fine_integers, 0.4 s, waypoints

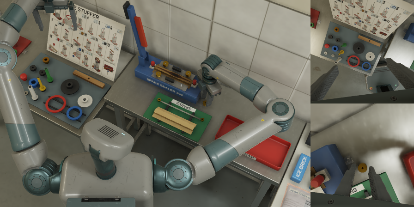R 531 -392 858, 0 0 -100, -89 -45 0, 34. L 681 230 1192, 0 0 -100, 0 -100 0, 128. Base. Camera -488 -181 2447, 53 1 -85, 0 -100 -2
53148,-39205,85786,-26713,16521,11,3423,68126,22974,119222,-31387,-17,37,12800,0,0,0

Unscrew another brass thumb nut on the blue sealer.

57129,-36788,93596,-19395,24687,24,3423,68098,22985,119244,-31398,-20,17,12800,-12,-5,0
